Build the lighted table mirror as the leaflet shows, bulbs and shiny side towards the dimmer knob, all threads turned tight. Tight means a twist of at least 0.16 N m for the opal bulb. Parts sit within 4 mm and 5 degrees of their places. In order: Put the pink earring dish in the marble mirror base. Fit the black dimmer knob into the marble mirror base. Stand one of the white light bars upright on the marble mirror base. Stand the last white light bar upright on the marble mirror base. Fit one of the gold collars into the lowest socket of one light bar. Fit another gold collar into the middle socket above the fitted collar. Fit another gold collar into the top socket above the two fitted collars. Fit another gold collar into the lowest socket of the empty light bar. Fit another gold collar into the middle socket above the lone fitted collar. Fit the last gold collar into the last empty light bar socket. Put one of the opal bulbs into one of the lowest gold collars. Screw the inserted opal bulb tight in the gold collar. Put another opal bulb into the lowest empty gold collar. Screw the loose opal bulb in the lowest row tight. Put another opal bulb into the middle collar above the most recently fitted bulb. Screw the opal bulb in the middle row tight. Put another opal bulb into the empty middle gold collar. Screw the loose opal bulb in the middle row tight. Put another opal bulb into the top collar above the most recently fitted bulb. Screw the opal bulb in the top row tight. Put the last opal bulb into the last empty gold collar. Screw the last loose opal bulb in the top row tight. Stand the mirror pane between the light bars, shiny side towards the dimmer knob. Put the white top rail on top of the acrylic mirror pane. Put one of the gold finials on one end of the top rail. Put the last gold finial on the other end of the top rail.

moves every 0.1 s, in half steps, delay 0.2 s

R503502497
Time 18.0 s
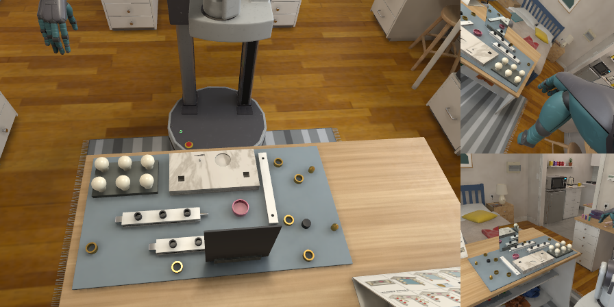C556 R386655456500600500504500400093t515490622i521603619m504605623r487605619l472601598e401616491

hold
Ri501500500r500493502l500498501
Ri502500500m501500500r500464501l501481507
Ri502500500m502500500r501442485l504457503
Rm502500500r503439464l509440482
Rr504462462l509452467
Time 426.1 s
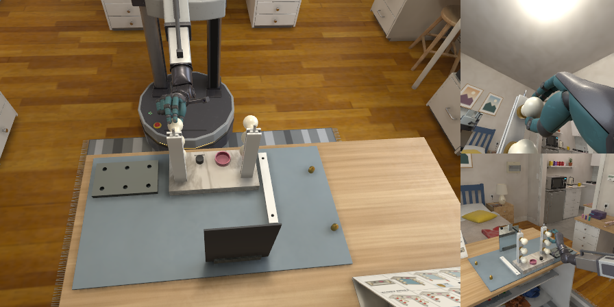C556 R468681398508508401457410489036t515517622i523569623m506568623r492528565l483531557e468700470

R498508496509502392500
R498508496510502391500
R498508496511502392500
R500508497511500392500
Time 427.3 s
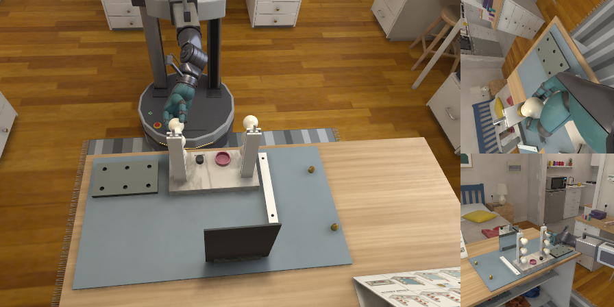C556 R468683398518497402443581487036t515517622i523568623m506568623r492528565l483531557e472666471

Rt503518496i499490498m500489496l501500500
Rt501506499i500497500m500496499r500500499l501500500
Rt500499500i500501500m500501500r500500501l499500500
R499504499502500504500r500500501l500500501
R499504501499500521500t500499500r499500500
R496502504495500543500t500499500i500501500m500500499r500500499
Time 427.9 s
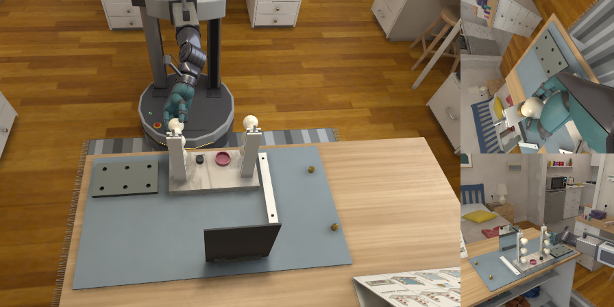C556 R468683398518497402443581487039t515516622i524570623m506570624r492528566l483531557e472666471

R495502509493502568500t500497500i500502500m500503500
R496500513492502589500t500494500i500509500m500508499r500500503l500500503
R498500514491500599500t500496500i500508500m500510499r499501506l500499505
R499500513489500605500t500499500m500507500l499501509
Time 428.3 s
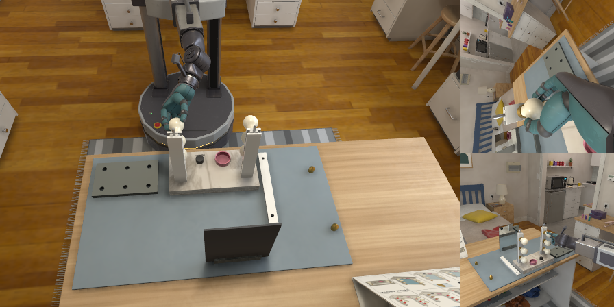C556 R467683400518501402416553485044t515514622i524572623m506572623r492528566l483531557e478673473

R500500508487500606500t500503500i500502500l500500505
R501500501489500608500t500504500r500501503
R500500497489500608500m500499500r500501503l500501502
R501502496489500608500t500502500r500501503l500501503
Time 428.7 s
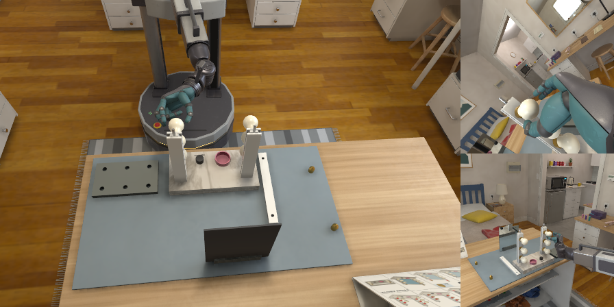C556 R467682402515507401404476484053t515512622i524579623m506581623r491529573l482531564e478689475

R501502499487500606500r500501503
R501502499489498608500l500501502
R501504499489498608500r500501502l500501502
R501506499489498608500l500501503
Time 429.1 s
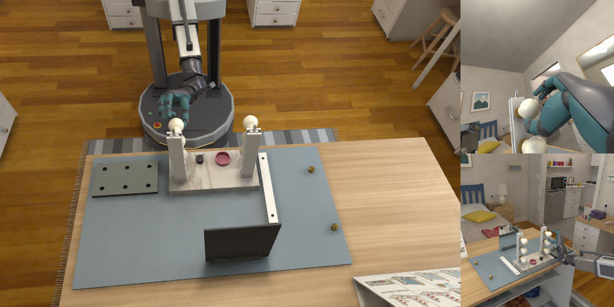C556 R468682402508508401451413489051t515514622i524580623m506580623r491530577l482532567e467700474

R501508499489498608500l500500503
R500508497489500608500l500500502
R500506497490500606500
R499506499491498608500
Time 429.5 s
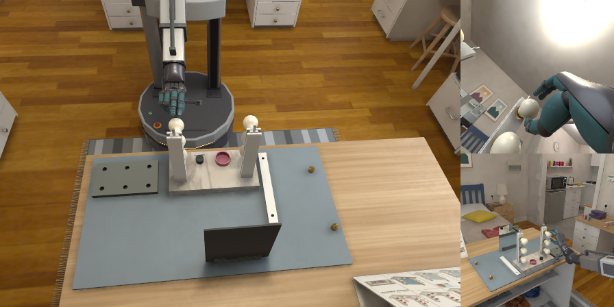C556 R468682402503504400530405497050t515515622i524580623m506580623r491531579l482532570e452700473

R497506497491498608500
R496508496490500609500
R496508490490500609500
R497508483493498606500
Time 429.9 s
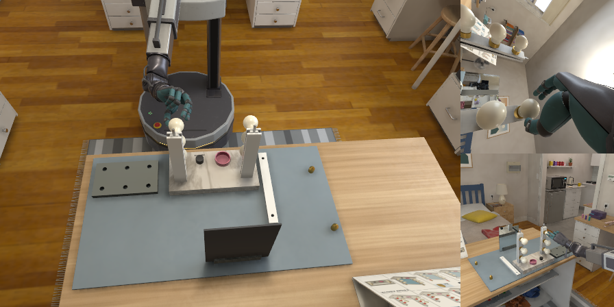C556 R469682402501498400590456502050t515515622i524580623m506580623r491531579l482532570e442688472

R498506482493500603500
R498506482491500596500
R497504486495500578500
R497504489497500555500
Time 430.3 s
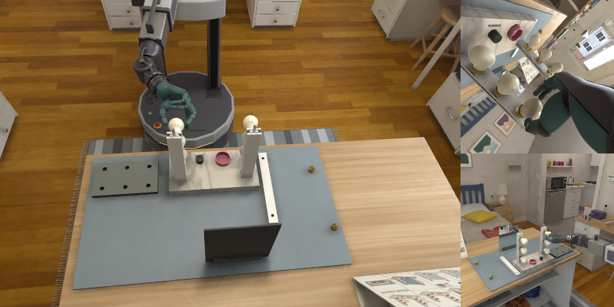C556 R469683399505492400594534502050t515515622i524580623m506580623r491531579l482532570e443673469

R498504493499500530500
hold
hold
R500504500500504500500t500501500i500498500m500498500
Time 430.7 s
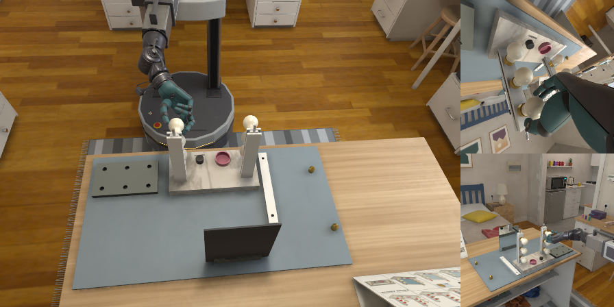C556 R468683398508492401577564501050t515515622i524580623m506580623r491531579l482532570e446668468

R500504500500506500500t500505500i500495500m500494500
R500504500
R500504500500502497500i500495500m500494500
Rt500498500i500495500m500494500
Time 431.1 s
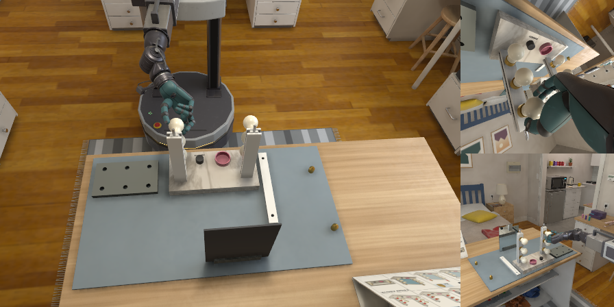C556 R469683398506492401577564499045t515517622i524577623m506576623r491531579l482532570e447668469

R500504497i500495500m500494500
Ri500495500m500499500
Ri500495500
Rt500503500i500499500m500497499
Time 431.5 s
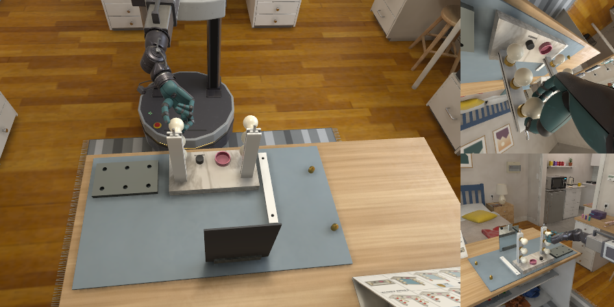C556 R469683398505491400577563498041t515515622i524571623m506571624r491531579l482532570e447669469

R497502497500500497500t501516497i499493498m500491497r500499497l500500499
R499502499502500480500t502526493i498488497m500486495r500499496l501499496
R500502497503500459500t502526493i498487497m500486495r500499496
R501502499504500432500t502524494r500499496l502499496
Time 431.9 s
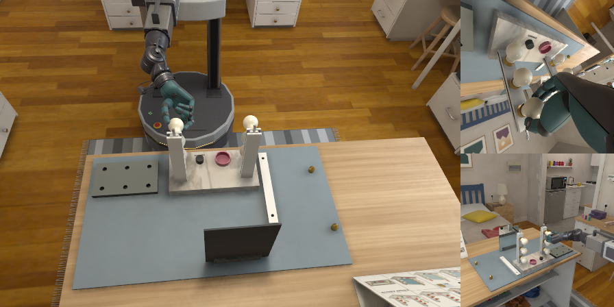C556 R469683398504492400581558499037t515517622i524569623m506570623r492531577l482532569e446669469

R501502499506500409500t503525493i498487497m499486495r500499496l502500496
R500500497506498398500t503529492i498486497m499485495r500499496l501500496
R498498496507498394500t504532490i498485496m499484494r500499496l501499496
R497500497507498394500t504534489i498484496m499483494r500499496l500499496
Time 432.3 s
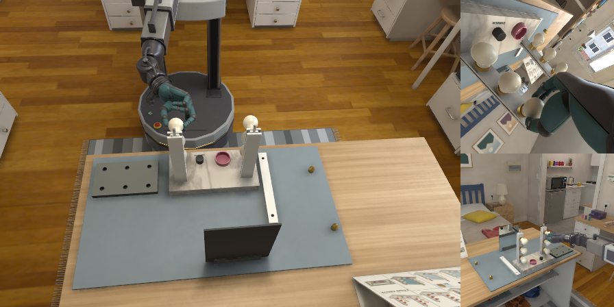C556 R469683398500495400600500500036t514517622i523568623m506569623r492530573l484531563e442681468

R497500497506498392500r500499496
R497500497507498391500t505534488r500499496l500500498
R497500497509498392500m500483493r500499496l500501498
R497502497509500392500
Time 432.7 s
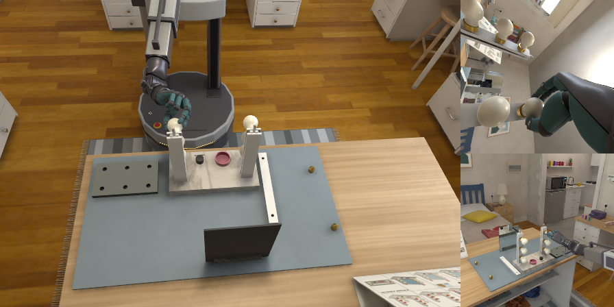C556 R469682398500502400569428499036t514518622i523568623m506569623r492528568l483530559e447695468

R497502497507500391500
R496504496509500392500t505533489r500501497
R497504494509500392500
R498504496510500391500
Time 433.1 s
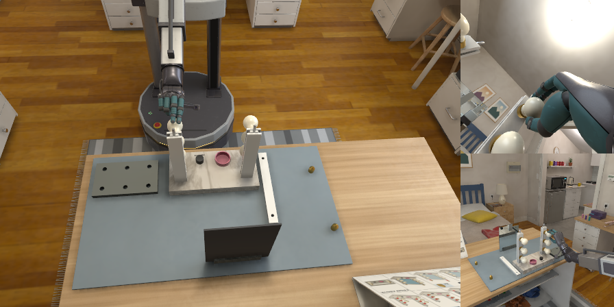C556 R468682398505507400496400493036t514518622i524569623m507569623r492528566l483531557e460702469

R497506497510502391500
R497508497510502391500
R498508496510502391500
R498508496510502391500
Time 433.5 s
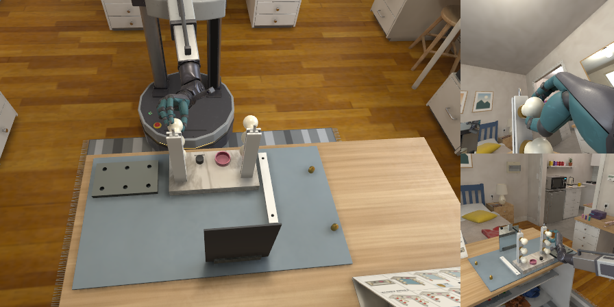C556 R467682398512508401425435486036t515518622i524569623m507569623r492529565l483531557e474695470

R498508496511502392500
R500508497511502392500
R500508497511502392500
R500508497511502398500
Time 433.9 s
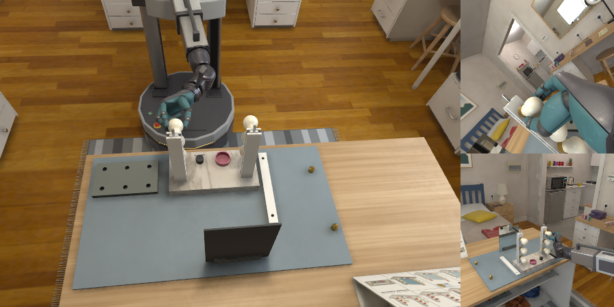C556 R468682397517504402402512483036t516518622i524569623m507569623r492529565l483531557e480680471

R500508497510500405500
R500508497508500422500t506529491i498485497m498483494r500500498l501500500
R500506497507500443500t509533489i498485496m498482493
R500506497506500467500
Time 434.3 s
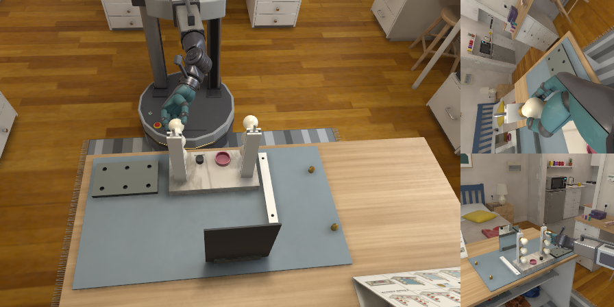C556 R468682397518498402432572486035t510518622i524567623m507569623r492529564l483531557e474668470

Rt513533489m499481492
Rt515533489
hold
Rt513526493i497489497m499486494
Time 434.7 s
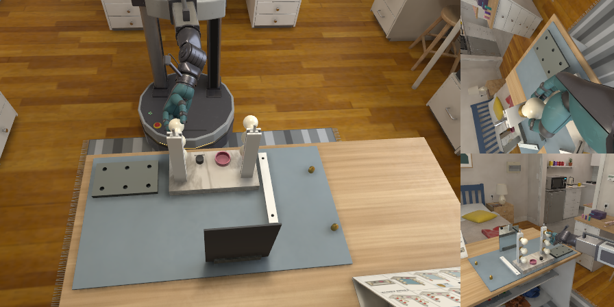C556 R468682397518497402443581487035t508518621i525567623m506569623r492528564l483531556e472666470

Rt504509499i499496500m500495499r500500499
Rt499500500i500501500m500501500r500500501
Rt500499500r499500500
R499504499m500501500r500500499
Rt501500500i500501500m500501500r500500499
Rt500498500i500503500m500503500
Rt503496500i499508500m500507500r500500503l500499503
Rt506494500i499512500m500509500l499500505
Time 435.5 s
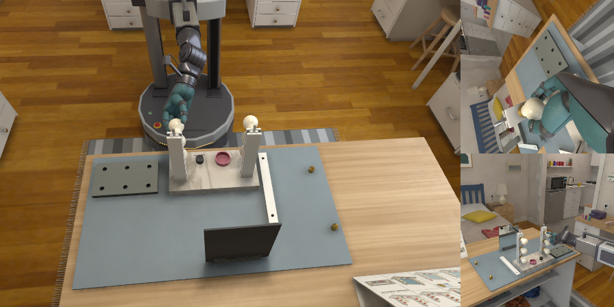C556 R468683397518498402443581488040t508516622i526569623m507572623r493528565l483531556e472666470

Rt506498500i499509500r499502508l499501510
Rt504501500i499505500r499501506l499501506
Rt502503500i499501500m500501499
Rr500501503l500501502
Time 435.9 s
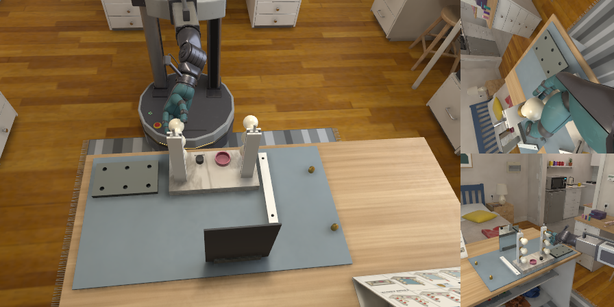C556 R468683397518498402443581488054t513511622i525580623m507580623r492529571l482531563e472666470

Rr500502504l500501502
Rr500502504l500501505
hold
Rl500500504
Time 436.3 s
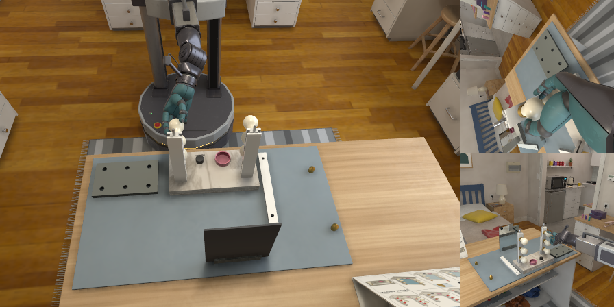C556 R468683397518498402443581488052t514514622i524581623m507581623r492531576l482532567e472666470

Rl500500501
Rl500500501
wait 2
R495504517i500501500m500501500
R491502538499500501500
R483496547496496513500
